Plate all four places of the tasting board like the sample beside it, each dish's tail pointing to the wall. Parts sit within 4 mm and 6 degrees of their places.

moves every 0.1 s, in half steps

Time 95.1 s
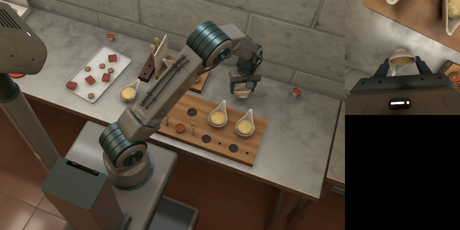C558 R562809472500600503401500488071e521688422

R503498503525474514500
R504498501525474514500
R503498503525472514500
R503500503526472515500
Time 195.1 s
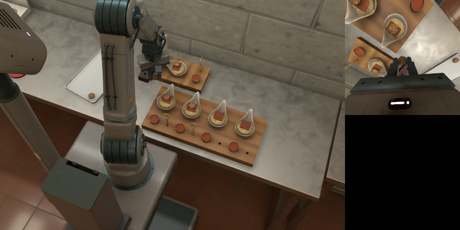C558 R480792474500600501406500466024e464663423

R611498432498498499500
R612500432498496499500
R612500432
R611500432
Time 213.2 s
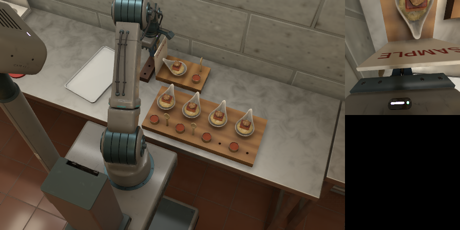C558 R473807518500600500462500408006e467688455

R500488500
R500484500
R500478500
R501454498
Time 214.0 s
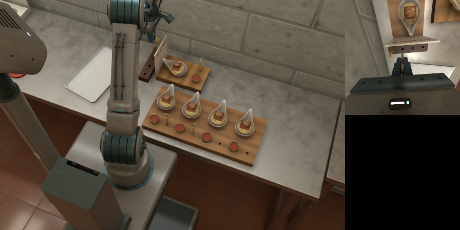C558 R473783518500600500462500408007e467678445

R500398494500504500500
R509402476500518500500
R518408453500536500500
R529426421499560502500
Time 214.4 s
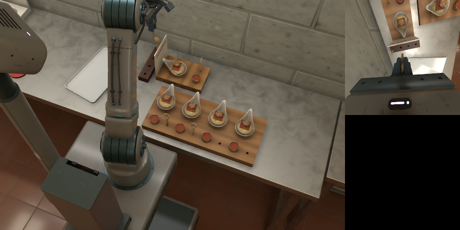C558 R475763511500600501445501416007e465669433

R538448397499580502500
R548474383499592502500
R553490381497596501500
R557498381497596501500
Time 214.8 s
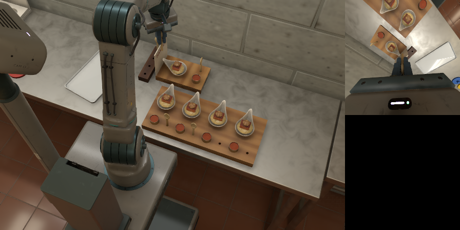C558 R486758487500600500405500469007e464659414

R559500383500596500500
R562500385500598500500
R566500386500598500500
R569502390497596501500
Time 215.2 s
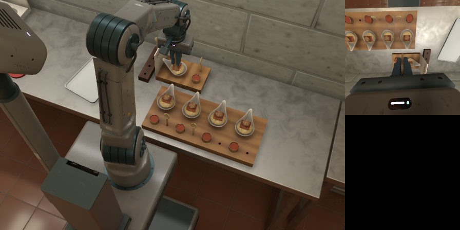C558 R499758462500600501408500540007e464654396

R571508390497596501500
R576528394500596500500
R579550396500596500500
R581574398500596500500
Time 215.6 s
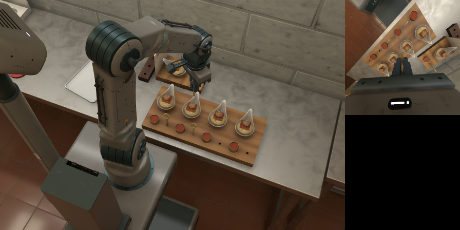C558 R515765440499600501457499590007e466653389

R582592401498594499500
R581600407498590499500e553518583
R580598417499582497500
R567590434499566497500
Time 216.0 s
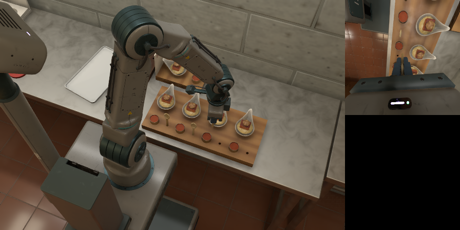C558 R532786421499600500520500598007e477657404

R549578451501548498500
R531560471501528498500
R514542486500514500500
R503524497
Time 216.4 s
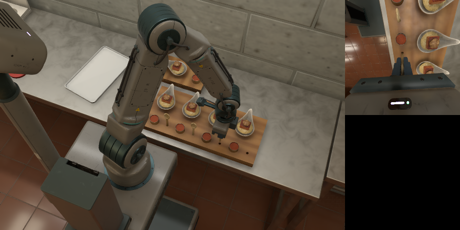C558 R537798415500600500538500592007e490664413

R502510501
R500502500
hold
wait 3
R500504500
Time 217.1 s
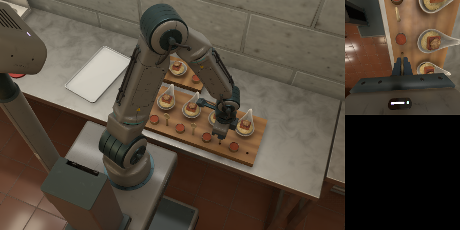C558 R537798415500600500538500592007e491664414

R501510498501500503500
R501510498
R501508498501500503500
R500508500
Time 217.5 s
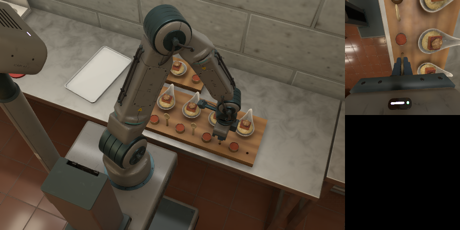C558 R537800415498600501538500592007e494665414

R500510500
R500514500
R498516499
R498520499
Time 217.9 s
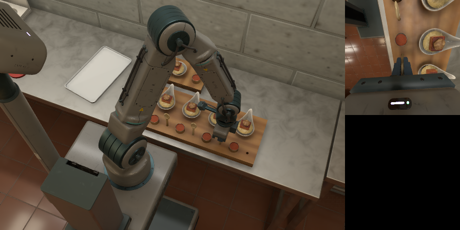C558 R537803415498600501538500592007e496667415

R500520500
R500514500
R500508500
R500504500
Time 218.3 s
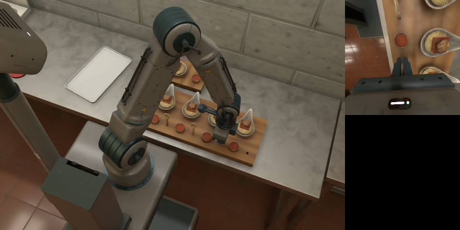C558 R537806415498600501538500593007e499668415

R500502500
hold
hold
R500500500500500500514
hold
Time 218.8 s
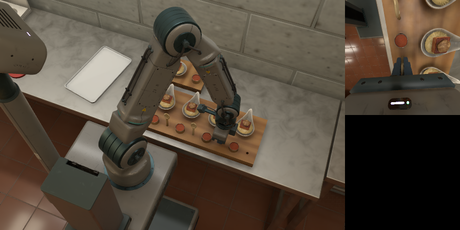C558 R537806415498600501538500593018e499669415

hold
hold
hold
hold
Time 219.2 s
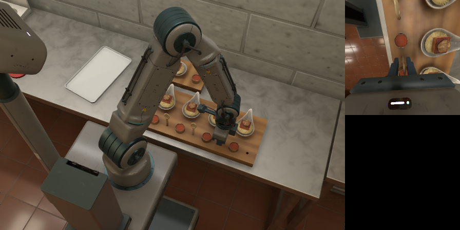C558 R537806415498600501538500593021e499669415

hold
hold
hold
hold
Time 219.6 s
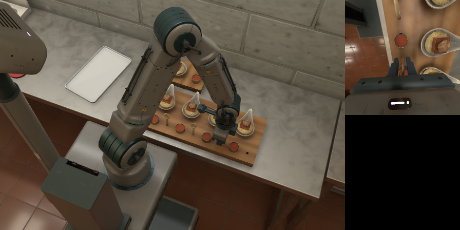C558 R537806415498600501538500593021e499669415

hold
hold
R500492500
R500480500
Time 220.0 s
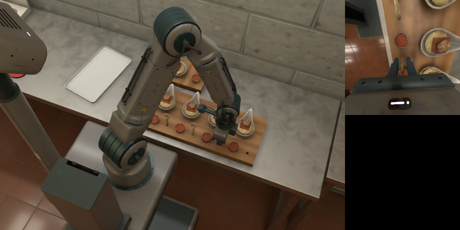C558 R537806415498600501538500593021e499668415

R498454499
R498428499
R497410501
R498404506500496500500
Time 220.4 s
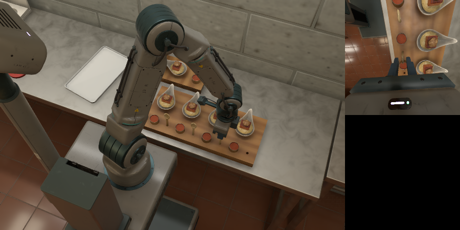C558 R537792415498600501538500593021e487662410

R489414522500484500500
R478430541500466500500
R462454571498442499500
R449476596498424499500
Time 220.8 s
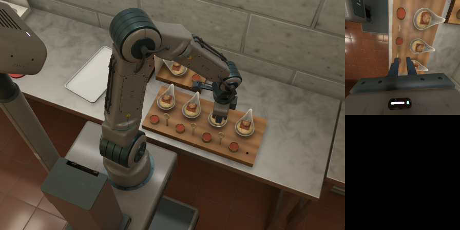C558 R532777424498600501514500599021e475656401

R444492611498414499500
R440500616500410500503
R438502615500410500500
R440500616500410500500
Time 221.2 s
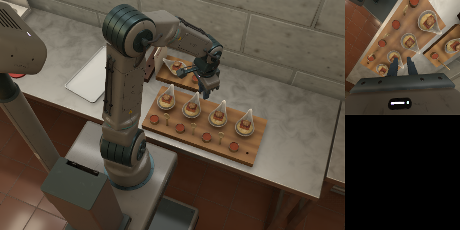C558 R520776448499600499451501587024e472657406

R440500616500408500500
R440500616502408501500
R438500613502410501500
R440500614502410501500
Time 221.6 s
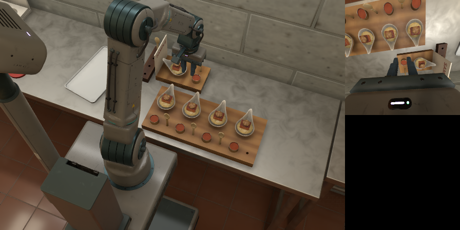C558 R507776472500600499407500536024e471660416

R440500616500410500500
R440502616500410500500
R440502616502410501500
R440500614502410501500
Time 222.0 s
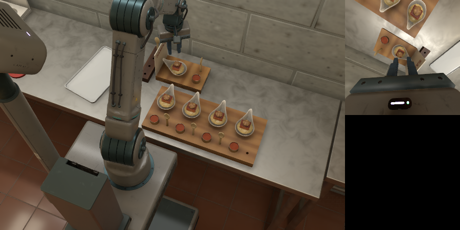C558 R494776497500600499405500470024e472667429

R441500612503410499500e497542563
R442500610503412499500
R447500597500422500500
R458502580500438500500
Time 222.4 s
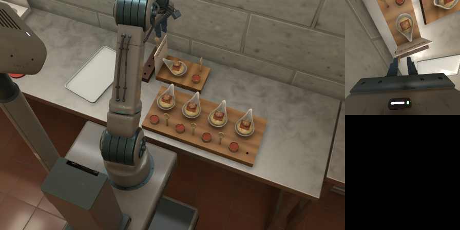C558 R482776520500600499441499419024e472676443

R472514556502456501500
R482526534502472501500
R492542516
R498550506502496501500
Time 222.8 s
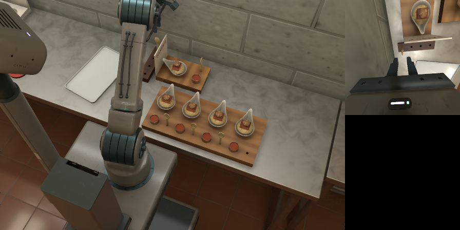C558 R477782529500600500462500408024e472683450

R500548500
R501538498
R500524500
R500512500
